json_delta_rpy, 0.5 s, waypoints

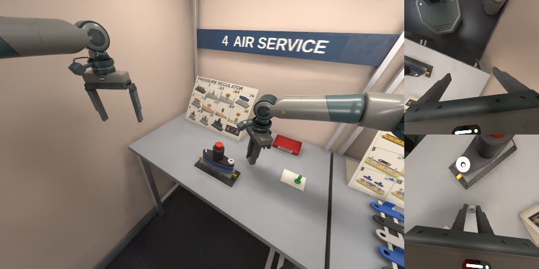R 623 -180 912, 1 0 -100, 98 20 1, 26. L 611 343 1112, 0 0 -100, 0 100 0, 128. Base. Camera 143 6 1403, 80 5 -60, 7 -100 0

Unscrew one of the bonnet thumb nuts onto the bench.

{"right": {"position": {"x": -36.3, "y": -26.5, "z": -48.0}, "rotation": {"roll": 0.1, "pitch": 0.7, "yaw": -31.7}, "grip": 0.00}, "left": {"position": {"x": -0.2, "y": 0.1, "z": 0.2}, "rotation": {"roll": 0.1, "pitch": -0.1, "yaw": 0.0}}, "base": {"forward": 0.1, "left": -0.2, "turn_left": 0.0}}
